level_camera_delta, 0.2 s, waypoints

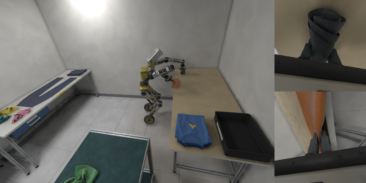R 467 1081 1875, 77 60 -21, -58 80 16, 8. L 694 1074 2149, 5 100 -2, 86 -5 -50, 35. Base. Camera 1913, -7 54 84, 99 13 0

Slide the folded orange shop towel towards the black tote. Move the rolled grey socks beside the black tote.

R502490500499500497499 L500492500500500500499 B500500500
